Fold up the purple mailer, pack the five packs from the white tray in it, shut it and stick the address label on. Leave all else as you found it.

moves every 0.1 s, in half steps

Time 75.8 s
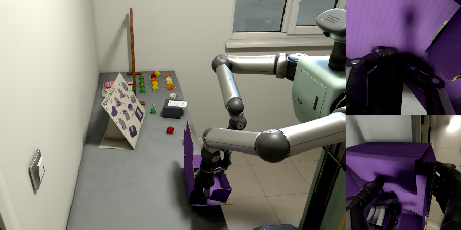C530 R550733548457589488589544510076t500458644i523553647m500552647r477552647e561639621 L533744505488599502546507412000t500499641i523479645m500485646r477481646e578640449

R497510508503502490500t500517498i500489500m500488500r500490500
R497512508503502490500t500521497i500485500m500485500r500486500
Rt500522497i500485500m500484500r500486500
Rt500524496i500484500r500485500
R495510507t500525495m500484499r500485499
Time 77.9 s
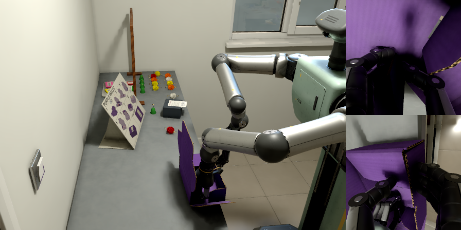C530 R548730549452587488586549509033t500478644i523528646m500529646r477530647e561638622 L532744505489599502547507412000t500499641i523477645m500484646r477480646e578640449

R500510504495492495500t500482501i500510500m500510500r500508500
R494510503499494494500t500482501i500510500m500510500r500509500
R492510501503496494500t500484500m500509500r500508500
R492508499503496494500t500487500i500504500m500504500r500505500
R492508499503494494500m500501500r500503500
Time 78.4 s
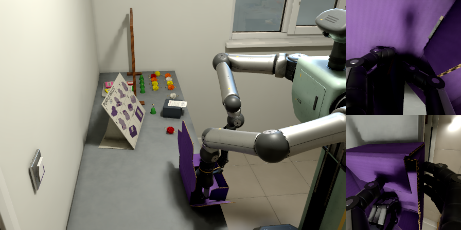C530 R547732550457589485588545514065t500457645i523540646m500540646r477541647e563639627 L532744505489599502547507412000t500499641i523477645m500484646r477480646e578640449

R492508501503496492500t500493500
R492510501503496492500t500499500i500499500
R490508501503496494500t500509500i500496500m500496500r500496500
R492508501503496494500t500520498i500491499m500491499r500491499
R494506501503498494500t500528495i500486499m500487499r500486499
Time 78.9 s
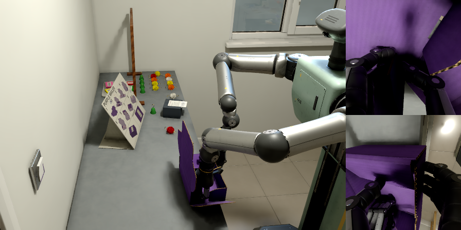C530 R546734550463592486590539518056t500463645i523538646m500537646r477537646e564638628 L532744505489599502547507412000t500499641i523477645m500484646r477480646e578640449

Rt500522496i500488499r500490499
Rt500514497i500488499m500489499r500490499
Rt500504500
Rt500498502i500492500m500493500r500494500
Rt500495502i500495500m500496500r500497500
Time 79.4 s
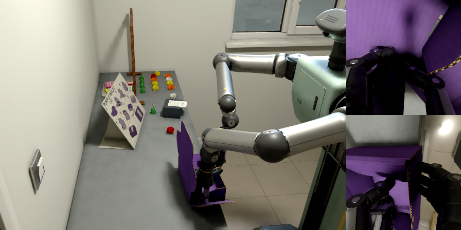C530 R546735551464592487591538519036t500477643i523531647m500531646r477531646e564639628 L532744505489599502547507412000t500499641i523477645m500484646r477480646e578640449

Rt500494502i500497500m500498500r500499500
hold
R496498501500494500500t500494501i500499500m500499500r500501500
R499498508502482498500t500490501i500504500m500504500r500505500
R500498514504472497500t500486501i500508500m500509500r500509500
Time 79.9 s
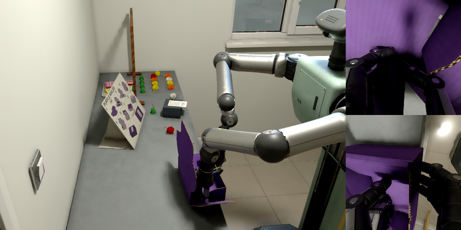C530 R546734552466593485589537527046t500469644i523534647m500533647r477533646e565638630 L532744505489599502547507412000t500499641i523477645m500484646r477480646e578640449

R502498514506470497500t500486501i500509500m500510500r500510500
R504498515506470497500t500488500i500507499
R504498515507470495500t500491500i500505499e508484519
R504500515507470495500t500493500i500502500
R504500515506470497500i500499500
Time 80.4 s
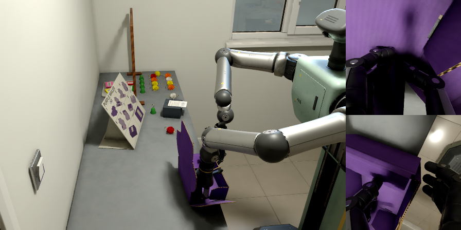C530 R547734556474595482578531554070t500454645i523543647m500541647r477541646e567635636 L532744505489599502547507412000t500499641i523477645m500484646r477480646e578640449

R505500511504480497500i500499500
R501500504502492498500
R500500500500498498500t500502500
Rt500504500
R502500498500500500500t500501500r500499500
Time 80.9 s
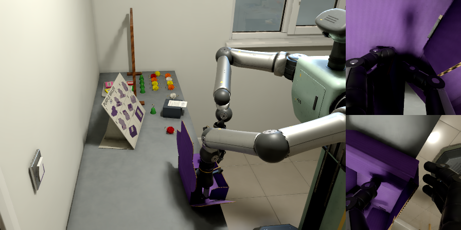C530 R547734557477595481575530559072t500452645i523542646m500541647r477542646e568634638 L532744505489599502547507412000t500499641i523477645m500484646r477480646e578640449

R496500503504480499500t500505500i500498500m500498500r500498500
R485498510508450497500t500506500
R476496513510432497500
R476496515511426495500t500501500i500499500m500499500e495476491
R483496510508444497500t500505500i500497500m500497500r500497500
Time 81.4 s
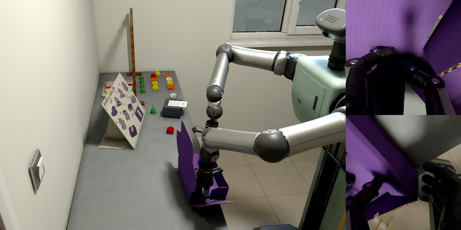C530 R543733560490597480537522590067t500455645i523540646m500540647r477540646e568631639 L532744505489599502547507412000t500499641i523477645m500484646r477480646e578640449

R492498503504474499500
Rt500506500i500497500m500497500r500496500
Rt500506500i500497500m500497500r500497500
Rt500501500i500499500m500499500r500499500
R496500500502490502500i500497500m500497500r500497500
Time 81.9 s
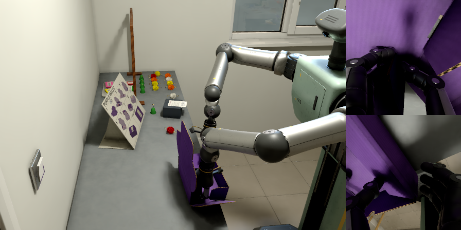C530 R542733560491598480530521593062t500456645i523537647m500536647r477536646e568629638 L532744505489599502547507412000t500499641i523477645m500484646r477480646e578640449

R490500499502476502500t500499500i500494500m500494500r500494500
R484498496501466504500i500491500m500490500r500491500
R481498494501462504500i500489500m500489500r500489500
R481500494501464504500t500505500i500500499m500500499r500500499
R483500492503466504500t500507500i500502500m500502500r500502500
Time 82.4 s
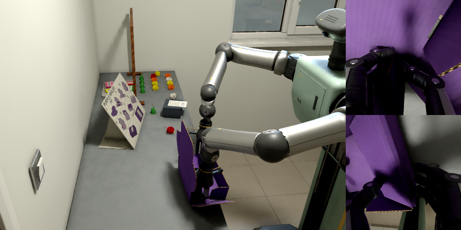C530 R538733560494598479499521598053t500457645i523529646m500528646r477528646e567628636 L532744505489599502547507412000t500499641i523477645m500484646r477480646e578640449

R485500492503470506500t500510500i500501500m500501500r500501500
R485502490503474506500m500498500
R489510491509480507500i500497500
R497524490515488508500t500506500i500497500m500497500r500497500
R501538490521496507500t500505500i500497500m500497500r500497500
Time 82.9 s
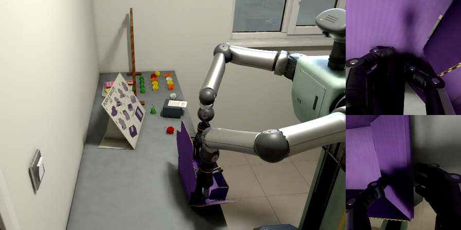C530 R535736557491599486479512597044t500465645i523528646m500527646r477527646e564627629 L532744505489599502547507412000t500499641i523477645m500484646r477480646e578640449

R505546493526502505500t500505500i500497500m500497500r500496500
R505536495520504502500t500505499i500496499m500496499r500496499
R502516498510502501500t500505499i500496500r500496500
Rt500505499m500496500
Rt500505499i500497500r500496500
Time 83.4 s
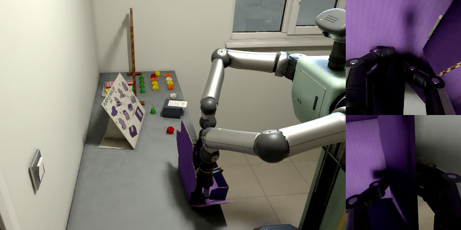C530 R536741557489599498480500598037t500468644i523523646m500523646r477524646e560630618 L532744505489599502547507412000t500499641i523477645m500484646r477480646e578640449

R500502500t500507499m500496500
R500502502t500508499i500497499m500496499r500495499
R500502504t500509498i500496499m500495499
R499500508t500510498i500496499r500494499
R499500510t500511498m500495499
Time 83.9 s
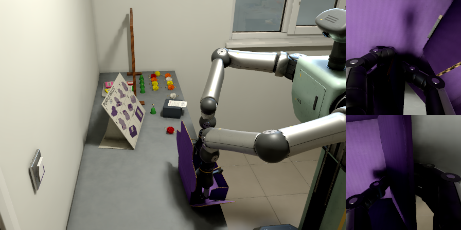C530 R535741558489599497480500598034t500469645i523520646m500520646r477521646e560630619 L532744505489599502547507412000t500499641i523477645m500484646r477480646e578640449

R499500512t500512497i500497499
R498500514t500514497m500496499r500496499
R496500516t500515496i500496499
R496498518t500516496
R496498518t500517496
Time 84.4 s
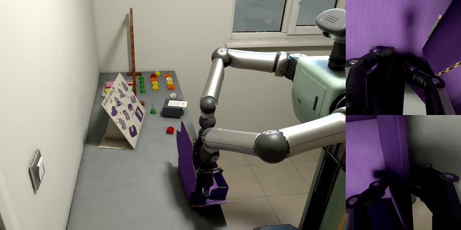C530 R535741559490599497480501598032t500468645i523517645m500518646r477518646e561630620 L532744505489599503547508412000t500499641i523476645m500484646r477480646e578640449

R496496518i500499500m500499500r500499500
R498496518e501488504
R498496518t500517496i500499500m500497499r500497499e501490504
R496498518t500516496
R498502518 L509528491
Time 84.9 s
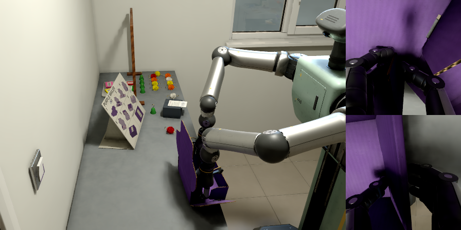C530 R535741560489599497480501598031t500467645i523516645m500516645r477516645e561628621 L532744506489599503547508412000t500499641i523476645m500484646r477480646e578640449

R498502518
R498504518
R498508516
R498512516
R498516516
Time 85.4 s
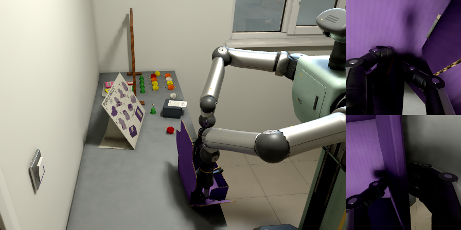C530 R535741560489599496480502598030t500467645i523516645m500515645r477515645e561629621 L532744506489599503547508412000t500499641i523476646m500484646r477480646e578640449

R498520518
R498522518
R498524520t500516497i500499500 L509530493
R498524520508502501500t500517497m500499500r500498500
R500524518516502502500t500517496
